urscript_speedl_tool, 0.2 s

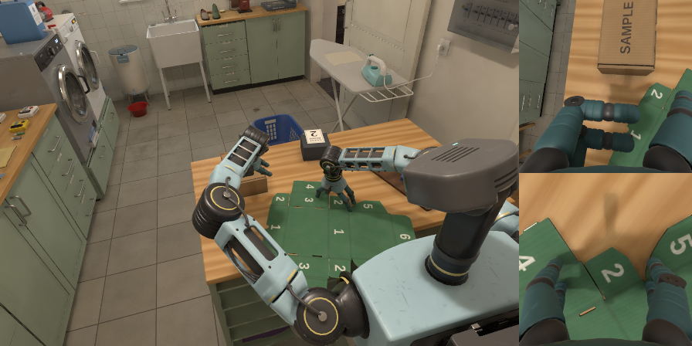R 218 848 898, 14 97 19, 78 0 -63, 112, tips 19 -66 131, 19 64 132, -19 68 130, -19 -67 131. L -115 684 870, -28 87 41, 94 15 31, 54, tips 19 92 115, 19 21 85, -19 21 85, -19 93 115. Base. Camera 1756, -5 62 79, 100 8 0

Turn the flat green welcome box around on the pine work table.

speedl(in_tool([0.000, 0.000, 0.001, 0.01, 0.01, -0.03]), a=5) # right
rq_move(0) # right
set_thumb([0.000, 0.000, 0.000]) # right
set_index([0.000, 0.000, 0.000]) # right
set_middle([0.000, -0.008, 0.004]) # right
set_ring([0.000, 0.000, 0.000]) # right
speedl(in_tool([0.000, 0.000, 0.000, 0.00, 0.00, 0.00]), a=5) # left
rq_move(131) # left
set_thumb([0.000, 0.000, 0.000]) # left
set_index([0.000, 0.000, 0.000]) # left
set_middle([0.000, 0.000, 0.000]) # left
set_ring([0.000, 0.000, 0.000]) # left
set_base([0.000, 0.000, 0.00])
